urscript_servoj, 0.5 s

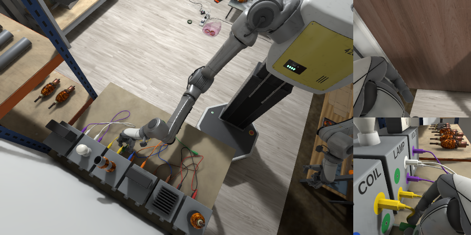R joints 13 17 -1 75 -28 -61 119, 652 -519 830, 61 -3 -79, -5 -100 0, 0, tips 18 39 123, 19 60 124, 7 49 67, -12 47 59. L joints -28 46 -33 133 -19 -67 91, 328 330 848, 12 -17 -98, -82 -57 0, 13, tips 16 -30 122, 18 -71 124, 7 -47 80, -11 -43 71. Torso joints 840. Base. Camera 739 -255 1720, -38 -13 -92, -48 87 8
servoj([0.2198, 0.3028, -0.0117, 1.3146, -0.4899, -1.0732, 2.0786]) # right
rq_move(255) # right
set_thumb([0.018, 0.039, 0.123]) # right
set_index([0.019, 0.060, 0.124]) # right
set_middle([0.007, 0.049, 0.067]) # right
set_ring([-0.012, 0.047, 0.059]) # right
servoj([-0.4923, 0.7944, -0.5769, 2.3275, -0.3242, -1.1723, 1.5938]) # left
rq_move(223) # left
set_thumb([0.016, -0.030, 0.122]) # left
set_index([0.018, -0.071, 0.124]) # left
set_middle([0.007, -0.047, 0.080]) # left
set_ring([-0.011, -0.043, 0.071]) # left
set_torso([0.840])
set_base([0.000, 0.000, 0.0000])

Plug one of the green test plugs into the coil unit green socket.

servoj([0.2510, 0.3135, -0.0142, 1.2917, -0.4498, -1.0902, 2.0293]) # right
set_thumb([0.020, 0.053, 0.116]) # right
set_index([0.022, 0.046, 0.117]) # right
set_middle([0.007, 0.049, 0.068]) # right
set_ring([-0.012, 0.047, 0.060]) # right
rq_move(222) # left
set_index([0.017, -0.072, 0.124]) # left
set_base([0.000, 0.000, 0.0002])
